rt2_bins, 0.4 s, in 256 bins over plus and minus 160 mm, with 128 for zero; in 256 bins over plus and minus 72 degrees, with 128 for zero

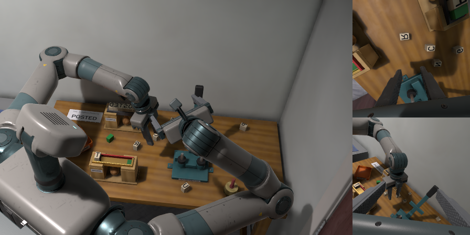R 461 -78 435, 55 67 -50, 84 -46 29, 128. L 549 71 115, 15 -17 -97, 97 22 11, 46. Base. Camera -225 -532 1290, 57 37 -73, 59 -81 5

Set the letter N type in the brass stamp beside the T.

0 128 128 128 128 128 128 0 191 131 97 116 137 115 163 128 128 128
